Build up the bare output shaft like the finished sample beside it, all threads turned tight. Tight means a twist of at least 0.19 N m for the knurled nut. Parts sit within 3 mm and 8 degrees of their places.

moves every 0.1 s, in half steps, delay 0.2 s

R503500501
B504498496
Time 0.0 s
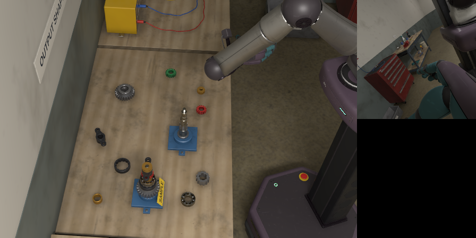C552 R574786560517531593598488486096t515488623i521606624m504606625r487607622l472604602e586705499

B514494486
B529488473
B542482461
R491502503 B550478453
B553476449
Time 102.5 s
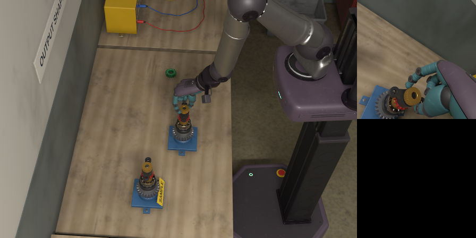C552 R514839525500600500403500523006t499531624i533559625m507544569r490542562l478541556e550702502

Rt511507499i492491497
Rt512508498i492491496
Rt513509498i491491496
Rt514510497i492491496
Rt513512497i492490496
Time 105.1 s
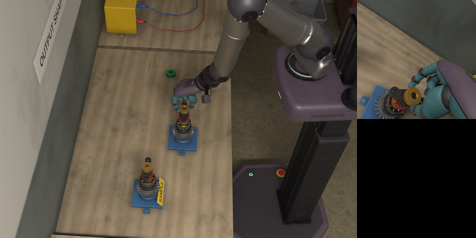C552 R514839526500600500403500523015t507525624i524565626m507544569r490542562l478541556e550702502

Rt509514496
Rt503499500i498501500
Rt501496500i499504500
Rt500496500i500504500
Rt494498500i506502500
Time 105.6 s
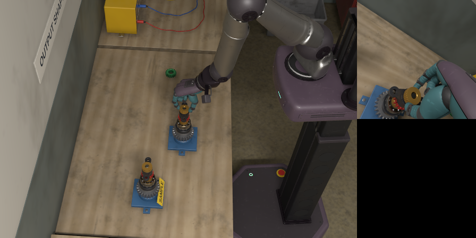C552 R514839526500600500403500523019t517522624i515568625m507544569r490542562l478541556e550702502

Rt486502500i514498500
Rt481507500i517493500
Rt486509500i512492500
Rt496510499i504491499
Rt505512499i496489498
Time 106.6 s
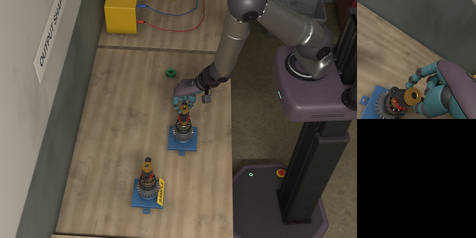C552 R514839525500600500403500523007t500530625i531560626m507544569r490542562l478541556e550702502

Rt513509498i491491496
Rt514510497i491491496
R504500502t513512497i492490496
Rt512513496i494488496
Rt510514496
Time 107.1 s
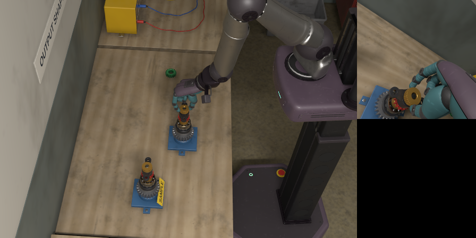C552 R514839525500600500403500523016t510524625i520566626m507544569r490542562l478541556e550702502

Rt504500500i497500500
Rt502497500i498503500
Rt501496500i499504500
Rt496497500i503503500
Rt488500500i510500500
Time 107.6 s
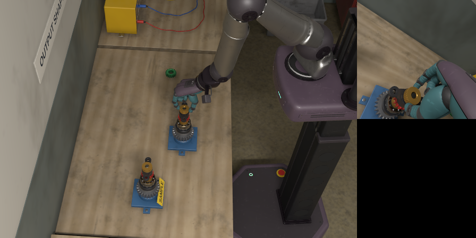C552 R514839525500600500403500523020t517522625i514569626m507544569r490542562l478541556e550702502

Rt482505500i516495500
Rt483509500i515492500
Rt492509499i508491499
Rt502511499i499489498
Rt509512499i494487497
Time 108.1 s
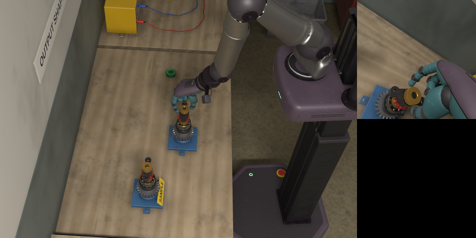C552 R514839525500600500403500523014t497525625i532565626m507544569r490542562l478541556e550702502

Rt510512499i493488497
Rt511507500i493490497
Rt511507499i492491496
Rt512507499i491491496
Rt513508498i491491496
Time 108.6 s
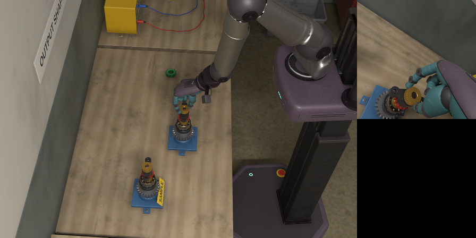C552 R514839525500600500403500523009t501529624i530562626m507544569r490542562l478541556e550702502

Rt514509497i492490496
Rt514511497i493489496
Rt512512497i493488496
Rt510513496
Rt508514496
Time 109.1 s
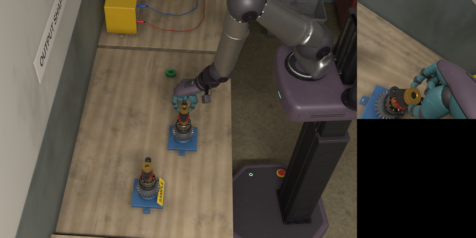C552 R514839526500600500403500523017t514524625i517566626m507544569r490542562l478541556e550702502

Rt502498500i498502500
Rt502495500i499504500
Rt499496500i501504500
Rt492498500i507501500
R501500502t484503500i514497500
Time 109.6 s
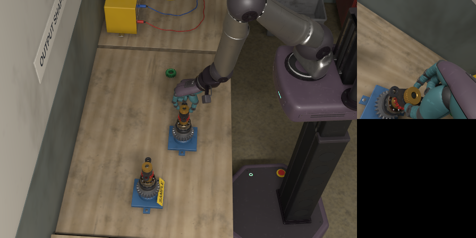C552 R515839525500600500403500523022t517520624i515570626m507544569r490542562l478541556e550702502

Rt482508500i517493500
Rt488509500i511492500
Rt497510500i502490499
Rt506512499i495488497
Rt510513498i493487496
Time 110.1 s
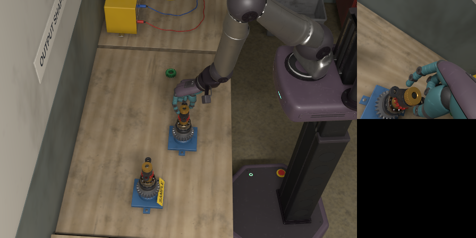C552 R514839525500600500403500523009t497529625i533562626m507544569r490542562l478541556e550702502

Rt511508500i493490497
Rt511507500
Rt512507499i492491497
Rt513508498i492491496
Rt513509497i491491495
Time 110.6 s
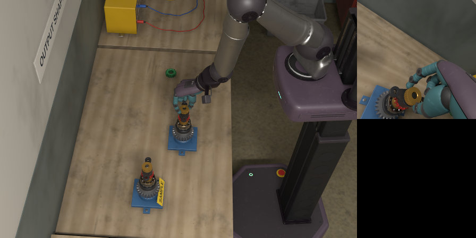C552 R514839525500600500403500523010t502528625i529562626m507544569r490542562l478541556e550702502

Rt513511497i491490496
Rt512512497i492489496
Rt511513496i494488496
Rt509514496
Rt503499500i498500500
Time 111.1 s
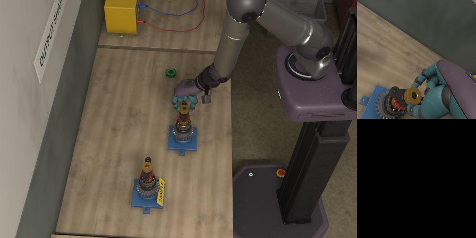C552 R514839525500600500403500523017t514524625i517567626m507544569r490542562l478541556e550703502

Rt501496500i499503500
Rt500496500i499504500
Rt495497500i505502500
Rt487501500i512499500
Rt482506500i517494500
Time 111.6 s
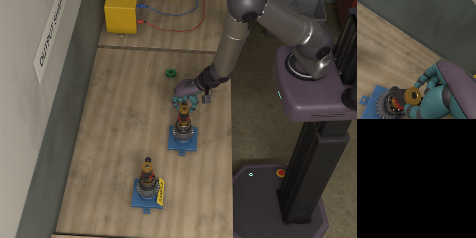C552 R514839525500600500403500523023t514520625i518570626m507544569r490542562l478541556e550702502

Rt484509500i514492500
Rt494510499i506491499
Rt504512499i498489498
Rt510513499i493487497
Rt512508500i493490497
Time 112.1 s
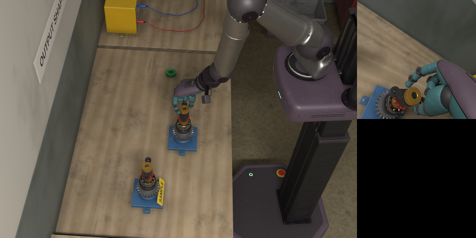C552 R514839525500600500403500523007t498531624i533560625m507544569r490542562l478541556e550702502

Ri493491497
Rt512507499i493491496
Rt512508498i492491496
Rt513508498i491491496
Rt514509497i491491496
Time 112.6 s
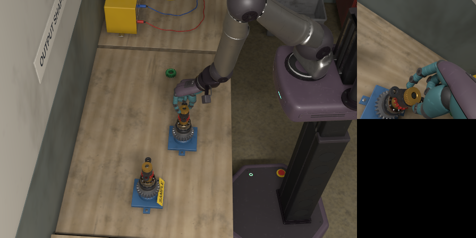C552 R514839525500600500403500523010t502528624i529562626m507544569r490542562l478541556e550702502

Rt514511497i492489496
Rt512513496i493488496
Rt510514496
Rt505500500i497500500
Rt502497500i499503500
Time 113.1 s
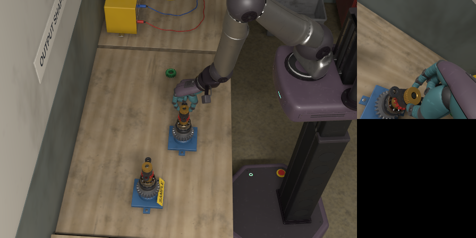C552 R514839526500600500403500523017t515524624i516566626m507544569r490542562l478541556e550703502

Rt501496500i499504500
Rt498497500i502503500
Rt490499500i509500500
Rt483504500i515496500
Rt482508500i516492500
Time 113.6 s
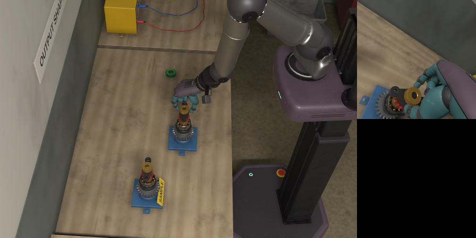C552 R514839525500600500403500523023t514520625i518571626m507544569r490542562l478541556e550702502

Rt489509499i509492499
Rt500511499i501490498
Rt508513499i494488497
Rt510512499i492487497
Rt511508500i493490497
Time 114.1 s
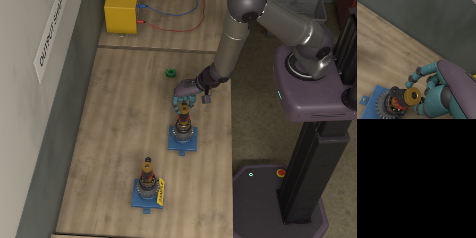C552 R514839525500600500403500523006t498531624i532560625m507544569r490542562l478541556e550702502

Rt512507500i493491497
Rt513507499i493491496
Rt513508498i492491496
Rt514509498i492491496
Rt514510497i492490496
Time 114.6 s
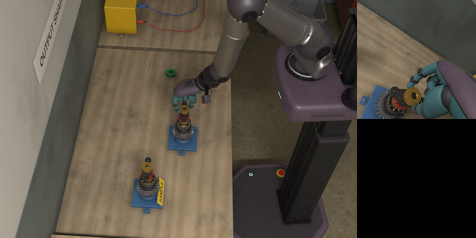C552 R514839525500600500403500523013t505526624i526564626m507544569r490542562l478541556e550702502

Rt513512497i493489496
R503500501t511513496i494487496
hold
Rt503499500i498501500
Rt501496500i499504500
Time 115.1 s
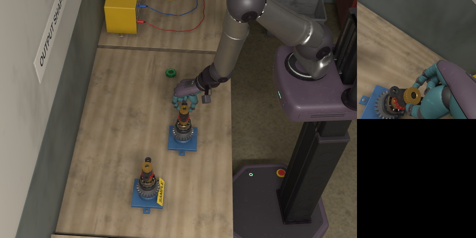C552 R514839526500600500403500523016t516524624i515567625m507544569r490542562l478541556e550703502

Rt500496500i500504500
Rt494497500i506502500
Rt486502500i514498500
Rt482507500i517493500
Rt486509500i512491500
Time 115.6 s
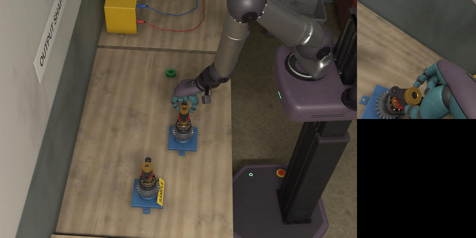C552 R515839525500600500403500523022t510520625i522570626m507544569r490542562l478541556e550703502

Rt495510499i503491499
Rt505512499i496489498
Rt510513499i493487497
Rt511508500i493490497
Rt511507500
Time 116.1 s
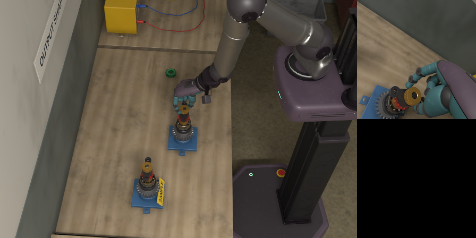C552 R514839525500600500403500523006t498531624i532560626m507544569r490542562l478541556e550703502

Rt512507499i493491496
Rt513508498i493491496
Rt513509498i491491496
Rt514510497i491490496
Rt513511497i492489496
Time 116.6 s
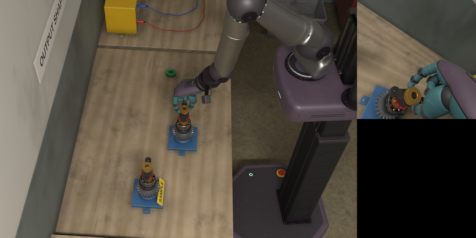C552 R514839525500600500403500523014t506526625i524565626m507544569r490542562l478541556e550703502

Rt512513497i494488496
hold
Rt504500500i497500500
Rt502497499i499503500
Rt501496499i499504499
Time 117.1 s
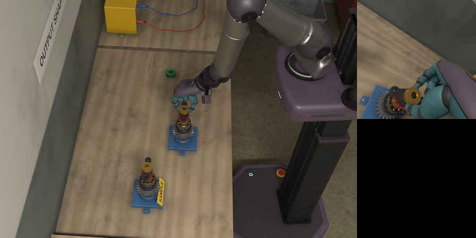C552 R514839526500600500403500523017t516524625i515567626m507544569r490542562l478541556e550703502

Rt497497499i503502499
Rt489500500i511500500
Rt483505500i517495500
Rt483508500i515492500
Rt491509500i507491500
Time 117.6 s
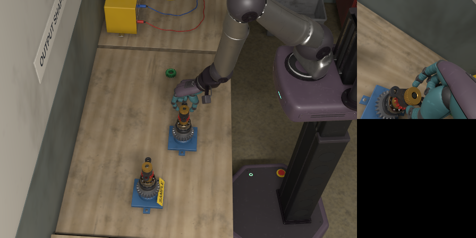C552 R514839525500600500403500523020t506521624i526569625m507544569r490542562l478541556e550703502

Rt501511500i499490499
Rt508513499i493487497
Rt510512499i493488497
Rt511507500i493490497
Rt512507500i493491497
Rt513507499i492491496
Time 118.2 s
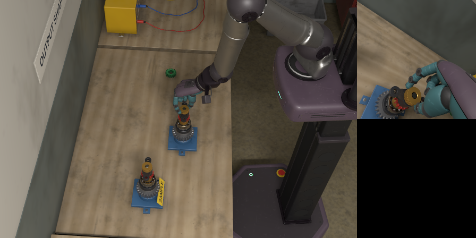C552 R514839525500600500403500523006t499531624i531560626m507544569r490542562l478541556e550702502

Rt513508498i491491496
Rt514509497i491491495
Rt514511497i492490496
Rt512512497i493488496
Rt510513496
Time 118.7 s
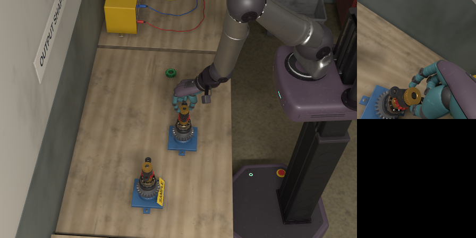C552 R514839525500600500403500523015t508525625i522565626m507544569r490542562l478541556e550703502

hold
Rt502498500i499502500
Rt501495500i499504500
Rt499496500i501504500
R501500502t492498500i507501500
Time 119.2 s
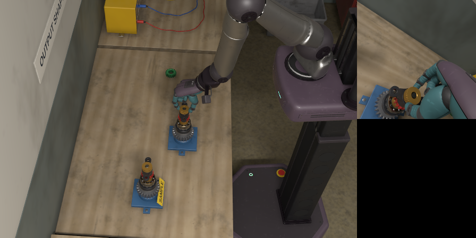C552 R514839525500600500403500523020t517522624i515569626m507544569r490542562l478541556e550703502

Rt484503500i514497500
Rt482508500i517492500
Rt488509500i511492500
Rt498510500i503491499
Rt506512499i495488497
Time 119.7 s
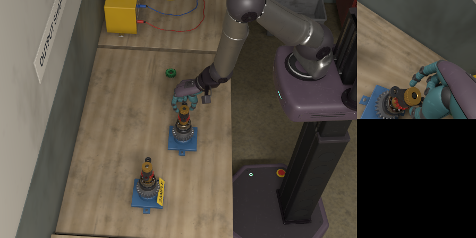C552 R514839525500600500403500523013t498526625i533564626m507544569r490542562l478541556e550703502

Rt510513498i492487496
Rt511508499i493490497
Rt511507500i493491497
Rt512508499i493491496
Rt513509498i492491496
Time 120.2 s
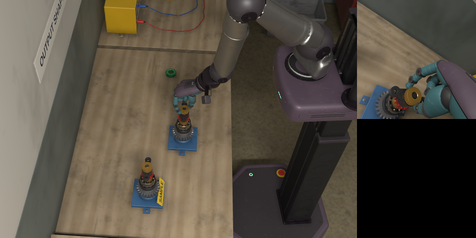C552 R514839525500600500403500523008t500530624i531560625m507544569r490542562l478541556e550703502

Rt513509497i491491496
Rt514510497i491490496
Rt513512497i492489496
Rt511513496i494488496
Rt509514496
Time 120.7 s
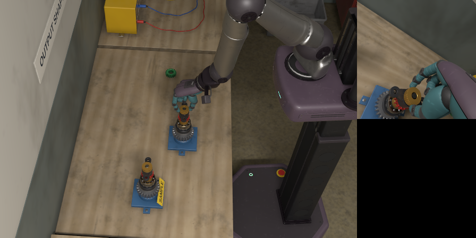C552 R514839525500600500403500523016t510524624i521565626m507544569r490542562l478541556e550703502

Rt503500500i498501500
Rt501497500i499504500
Rt500496500i499504500
Rt495497500i505502500
Rt487501500i512499500
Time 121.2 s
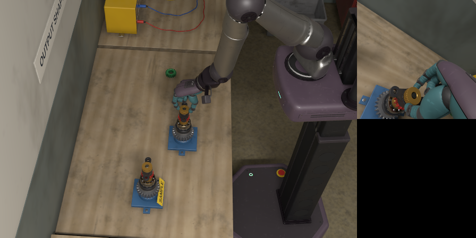C552 R514839525500600500403500523020t517521624i514569626m507544569r490542562l478541556e550703502

Rt482506500i517494500
Rt484509500i514492500
Rt494510499i506491499
Rt504512499i498489498
Rt510513499i493487497
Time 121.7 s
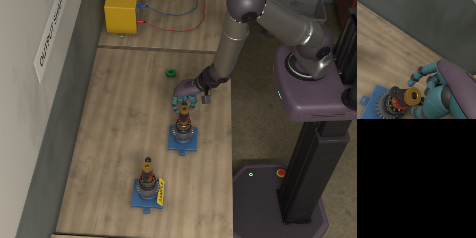C552 R514839525500600500403500523013t497526625i533564626m507544569r490542562l478541556e550703502

Rt512508500i493490497
Ri493491497
Rt512507499i493491496
Rt512508498i492491496
R503500501t513509498i491491496
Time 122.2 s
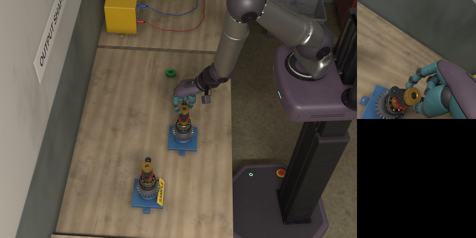C552 R514839526500600500403500523008t501529625i531560626m507544569r490542562l478541556e550703502

Rt514509497i491491496
Rt513511497i492490496
Rt512512496i493488496
Rt510513497
Rt505500500i497500500
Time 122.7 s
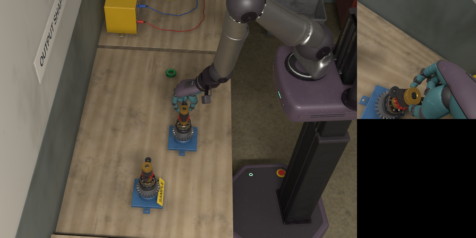C552 R514840526500600500403500523016t512524624i518566626m507544569r490542562l478541556e550703502

Rt503498500i499503500
Rt502496500i500504500
Rt498497500i502503500
Rt490499500i509500500
Rt483504500i515496500
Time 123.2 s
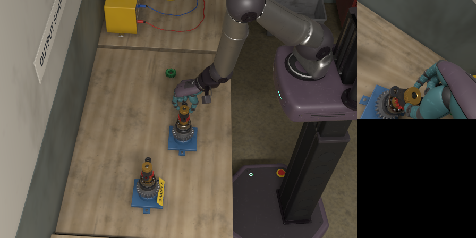C552 R514839525500600500403500523021t517521624i515570626m507544569r490542562l478541556e550703502

Rt482508500i516492500
Rt489509500i509492500
Rt500511499i501490498
Rt508513499i494488497
Rt510512498i492487496
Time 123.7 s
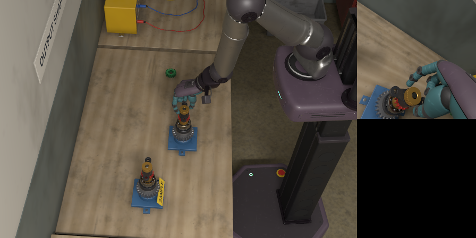C552 R514839525500600500403500523011t496528625i533562626m507544569r490542562l478541556e550703502

Rt511507500i493490498
Rt512507500i493491497
Rt513507499i493491496
Rt513508498i492491496
Rt514509498i492491496
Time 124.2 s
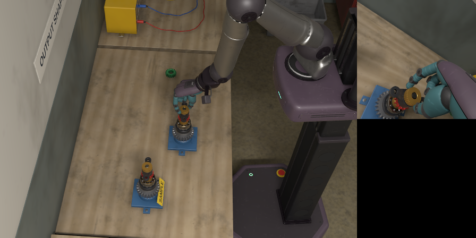C552 R514839525500600500403500523009t502529625i529562626m507544569r490542562l478541556e550703502

Rt514510497i492490496
Rt513512497i493489496
Rt511513496i494487496
Rt509514496i497487496
Rt503499500i498501500
